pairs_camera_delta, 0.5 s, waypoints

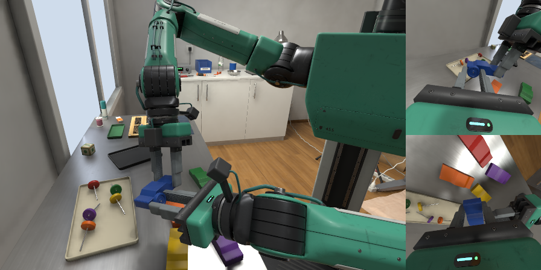R -77 97 500, 6 100 5, 86 -2 -52, 40. L -74 125 432, -85 0 53, 49 -35 79, 30. Camera 1238, 2 -91 -41

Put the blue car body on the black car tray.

R: position x=+0 y=+0 z=+0 grip=-10 | L: position x=-4 y=+0 z=+2 rotation rx=+0.0 ry=-0.1 rz=+0.1 grip=-30
